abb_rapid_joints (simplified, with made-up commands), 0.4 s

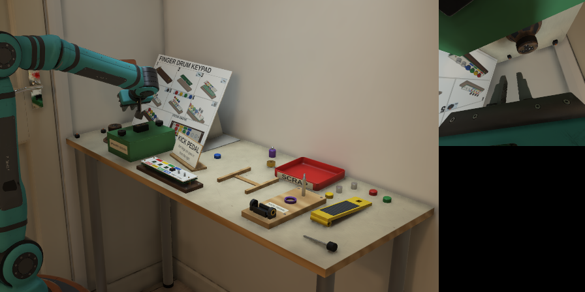R joints 0 -2 116 60 61 -99, 667 168 124, 27 75 -60, -94 34 0, 21. Base. Camera -677 -1452 737, 71 62 -35, 66 -75 -1
MoveAbsJ [0.0,-2.2,115.5,59.6,60.9,-98.7], v10, fine, tool0;
g_MoveTo 21.3;
Set_base [0.0,0.0,0.0];

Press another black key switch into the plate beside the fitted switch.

MoveAbsJ [-7.8,6.6,107.5,59.5,65.0,-102.9], v300, fine, tool0;
Set_base [0.2,0.0,0.0];
